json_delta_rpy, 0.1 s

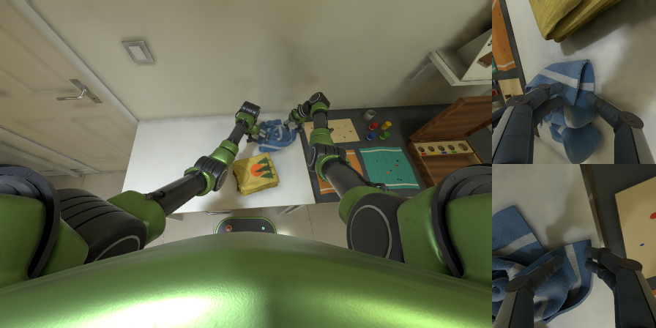R 681 -279 811, 0 -1 -100, -19 -98 1, 31, tips 0 -24 145, 12 23 146, -12 23 146. L 591 -91 824, -12 -57 -82, 16 80 -58, 30, tips 0 24 145, 12 -23 147, -12 -23 147. Base. Head 0 66. Camera 95 -2 1625, 40 0 -91, 0 -100 0

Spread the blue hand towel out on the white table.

{"right": {"position": {"x": 0.2, "y": -0.1, "z": -2.6}}, "left": {"position": {"x": -1.5, "y": -4.8, "z": 0.0}}}
